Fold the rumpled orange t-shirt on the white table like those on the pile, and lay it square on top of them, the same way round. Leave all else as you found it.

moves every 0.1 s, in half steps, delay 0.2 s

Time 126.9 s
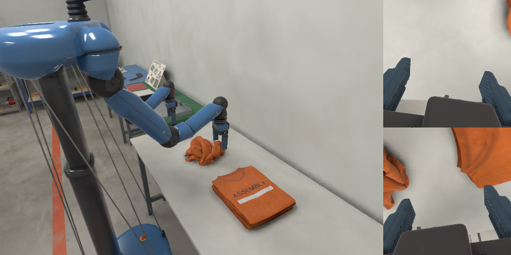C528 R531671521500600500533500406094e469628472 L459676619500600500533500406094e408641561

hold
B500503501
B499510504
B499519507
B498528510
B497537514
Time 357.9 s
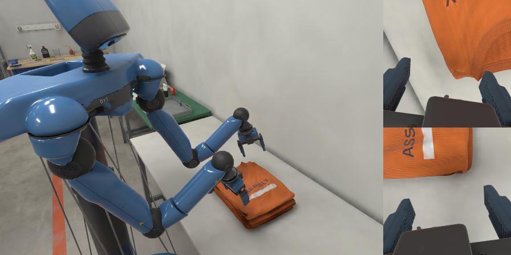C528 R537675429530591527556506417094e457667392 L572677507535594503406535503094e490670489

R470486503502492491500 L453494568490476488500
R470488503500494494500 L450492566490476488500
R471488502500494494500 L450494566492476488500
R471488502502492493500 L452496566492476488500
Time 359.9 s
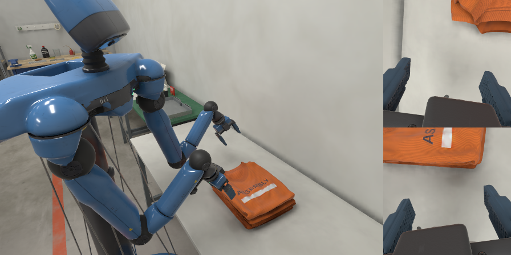C528 R523669430538587532565500424094e446672389 L550674539552585506422550462094e473674495

hold
hold
hold
hold
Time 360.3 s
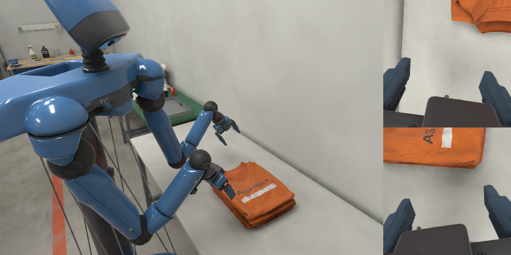C528 R523669430538587532565500424094e446672389 L550674539552585506422550462094e473674495

done
